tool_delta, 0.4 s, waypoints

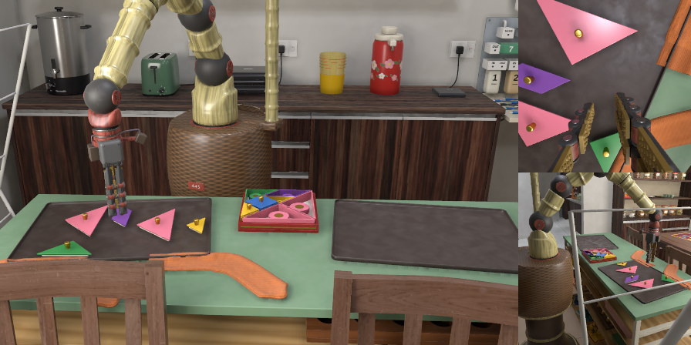R -363 565 1246, 1 100 1, 42 0 -91, 30. Base. Camera 675, 0 36 93, 100 0 0

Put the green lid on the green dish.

R376499519500499500500 B500500500
